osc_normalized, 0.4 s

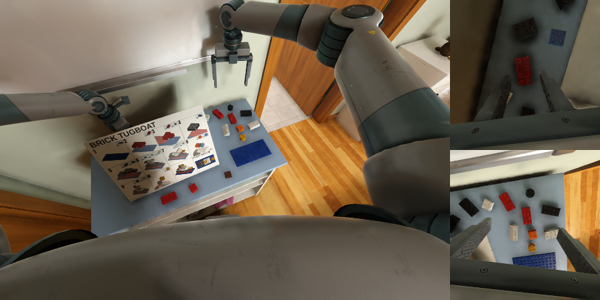R 745 -85 225, 0 0 -100, 0 -100 0, 128. L 604 376 65, 13 -15 -98, -74 -67 0, 56. Base. Head -5 61. Camera 123 -4 721, 48 -4 -87, -9 -100 0

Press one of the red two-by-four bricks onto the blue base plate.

[-0.002, 0.002, 0.002, 0.000, 0.000, 0.000, -1.00, 0.024, -0.019, -0.049, -0.005, 0.002, -0.018, 0.12, 0.000, 0.000, 0.000, 0.000, 0.000]
